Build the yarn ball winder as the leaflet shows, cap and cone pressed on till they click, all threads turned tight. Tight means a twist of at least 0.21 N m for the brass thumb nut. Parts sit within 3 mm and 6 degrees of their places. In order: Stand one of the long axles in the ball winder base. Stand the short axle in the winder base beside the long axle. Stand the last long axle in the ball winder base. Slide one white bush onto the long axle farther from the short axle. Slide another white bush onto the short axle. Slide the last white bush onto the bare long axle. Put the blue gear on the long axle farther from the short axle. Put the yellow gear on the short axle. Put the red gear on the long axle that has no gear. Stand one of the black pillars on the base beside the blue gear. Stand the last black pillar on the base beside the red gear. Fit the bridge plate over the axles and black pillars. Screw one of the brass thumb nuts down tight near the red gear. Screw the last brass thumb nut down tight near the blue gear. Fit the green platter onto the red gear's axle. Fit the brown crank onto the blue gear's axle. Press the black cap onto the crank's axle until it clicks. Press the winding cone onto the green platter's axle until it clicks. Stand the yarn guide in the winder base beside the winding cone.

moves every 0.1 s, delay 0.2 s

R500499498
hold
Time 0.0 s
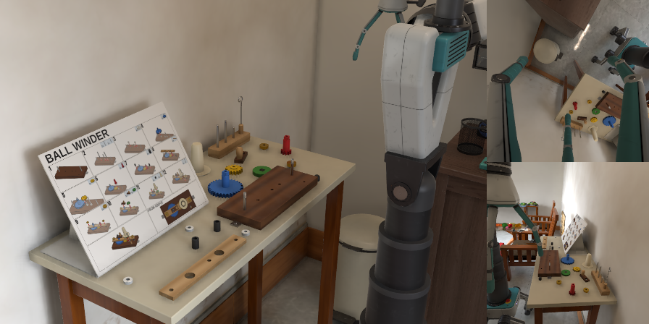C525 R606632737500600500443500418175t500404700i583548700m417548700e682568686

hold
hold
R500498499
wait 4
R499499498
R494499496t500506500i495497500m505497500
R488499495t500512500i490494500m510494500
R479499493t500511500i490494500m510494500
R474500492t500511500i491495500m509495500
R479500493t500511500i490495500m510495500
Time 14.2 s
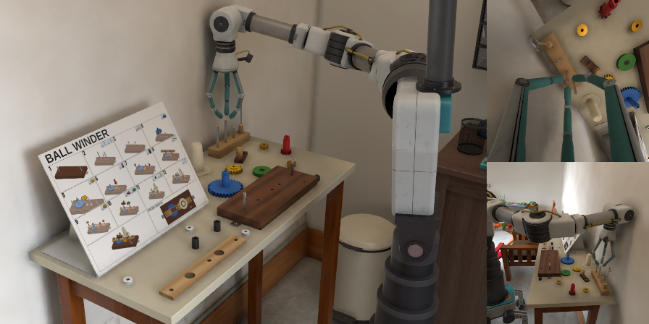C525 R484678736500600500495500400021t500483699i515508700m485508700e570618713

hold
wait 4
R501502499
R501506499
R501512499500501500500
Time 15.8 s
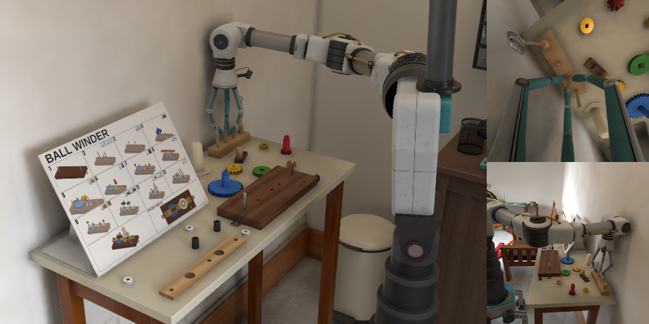C525 R484693736501600500494500400022t500483699i515508700m485508700e571624712

R501509499t500505500
R501505498t500505500i495497500m505497500
R501501498t500505500i495497500m505497500
Rt500505500i495497500m505497500
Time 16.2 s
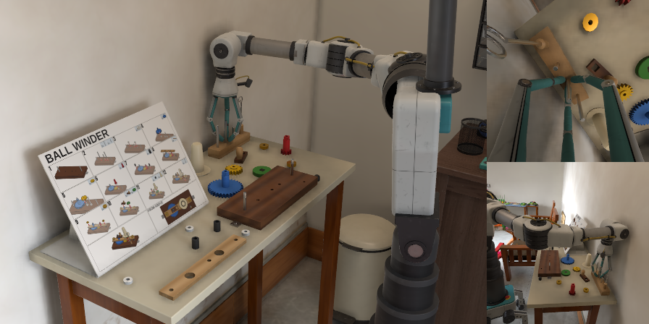C525 R484698736500600500494500400011t500488699i510506700m490506700e571625712

Rt500505500i499500500m500500499
Rt500502499i495498498m505498498
Rt500505497i491495496m510495496
hold
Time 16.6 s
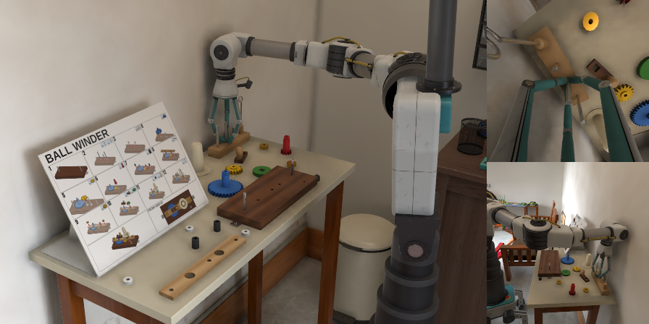C525 R484699736500600500494500400005t500493700i508505700m491505700e571626712

Rm509495497
R501493499t500504499m508496497
R501483499
R501470499
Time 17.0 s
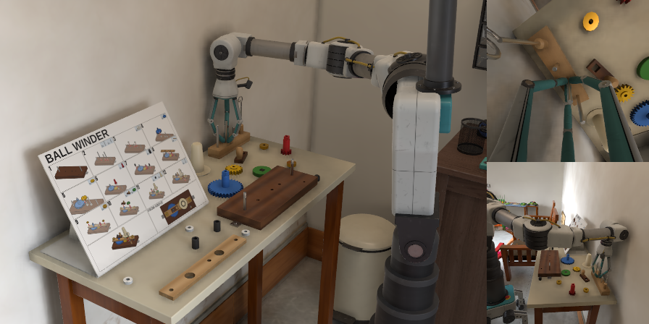C525 R484699736500600500494500400004t500493699i508504700m492504700e571626712

R501458498
R507456488
R515461471
R526475452
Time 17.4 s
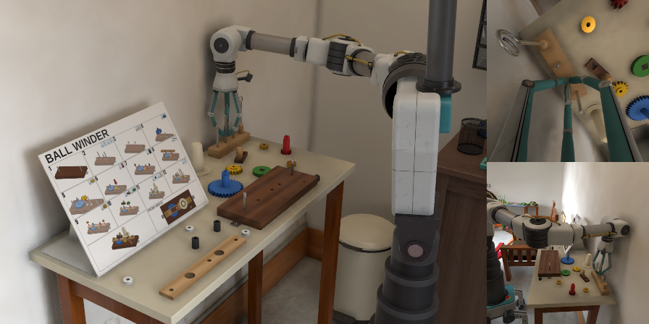C525 R484689736500600500494500400004t500493699i508504700m492504700e571622713

R535490437
R540502428
R543507424i491497497
R543509422
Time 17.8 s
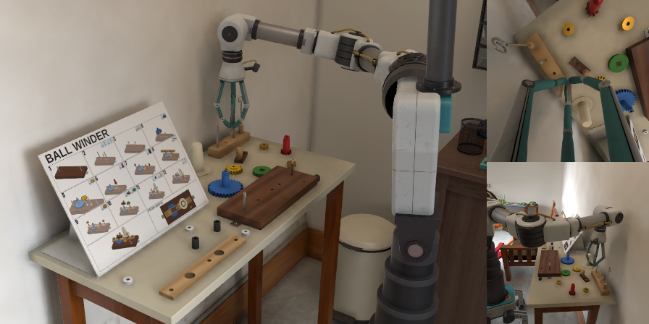C525 R492682721500600501494501400004t500493699i508504700m492504700e583620716

R543509422
R543510423
R541509427
R537509433e511497500
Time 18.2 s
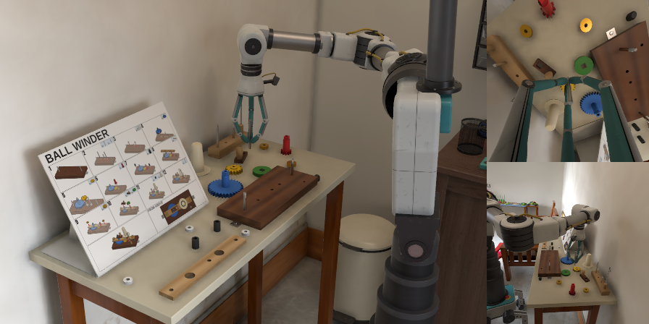C525 R506685696500600501494501400004t500493699i508504700m492504700e593620717

R533507441
R527507450
R522508460
R516509471
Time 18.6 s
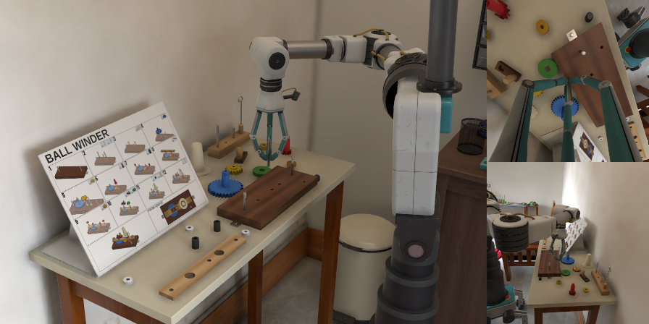C525 R518688675500600501494501400004t500493699i508504700m492504700e596620717

R510510481
R506508489
hold
hold
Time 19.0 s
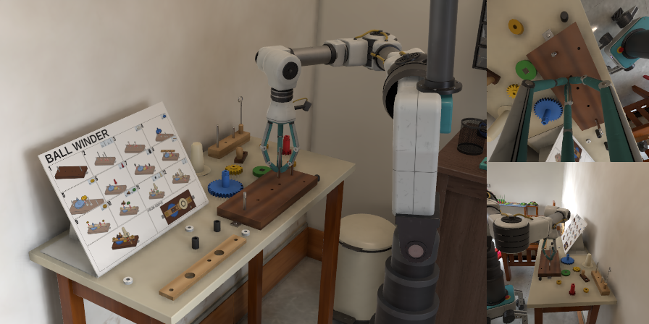C525 R523692666500600500494500400004t500493699i508504700m492504700e595621717

hold
hold
R500499499
hold
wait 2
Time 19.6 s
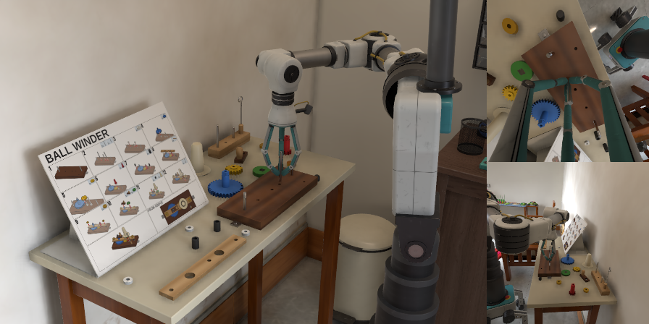C525 R523693665500600500494500400004t500493699i508504700m492504700e595621717

R500499498
R500500497
R500502497
R500503498
R501504498
R501504499
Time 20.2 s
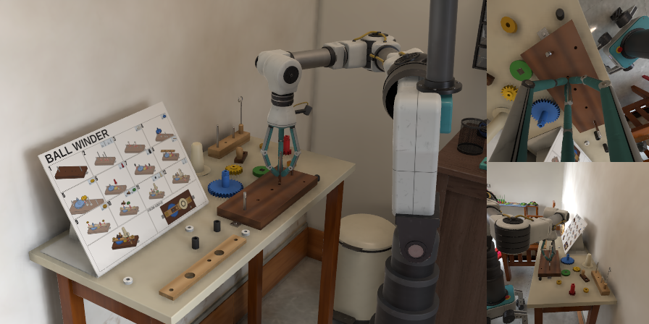C525 R523693664500600500494500400004t500493699i508504700m492504700e595621717

R501504499
R500504499
hold
hold
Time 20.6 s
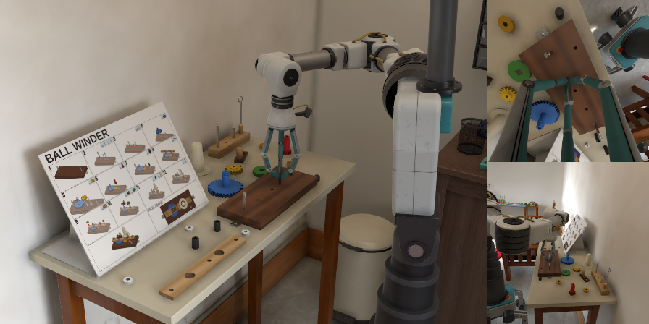C525 R523695665500600500494500400004t500493699i508504700m492504700e595622717

hold
hold
R501503499
R500507499
R500509500
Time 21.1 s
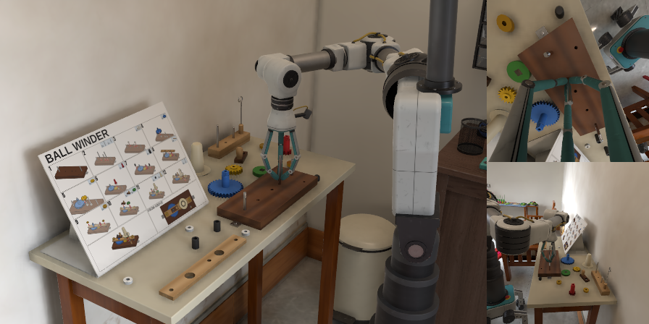C525 R523696664500600500494500400004t500493699i508504700m492504700e595622716

R500507499
R501504499i490497496
hold
hold
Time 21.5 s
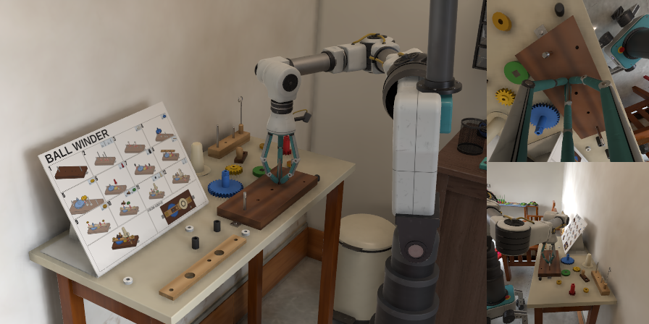C525 R523699665500600500494500400004t500493699i507504700m492504700e595623716

hold
Rt500503499i493498498m507498498
Rt500501499i498499499m502499499
Rt500499500i501500500m499500500
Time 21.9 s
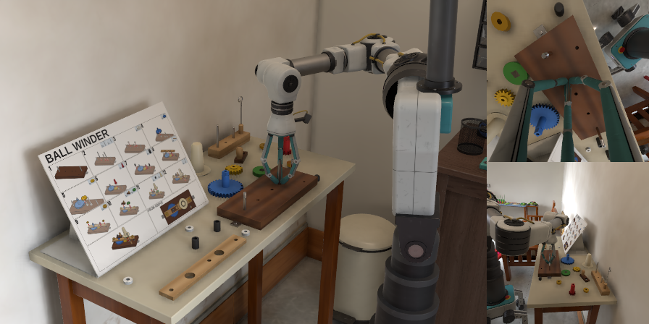C525 R523699665500600500494500400004t500493699i507504699m492504700e595623716

Rt500499500i501501500m499500500
Rt500498500i501501500m499501500
Rt500497500i502501500m498501500
Rt500495500i504503500m496503500
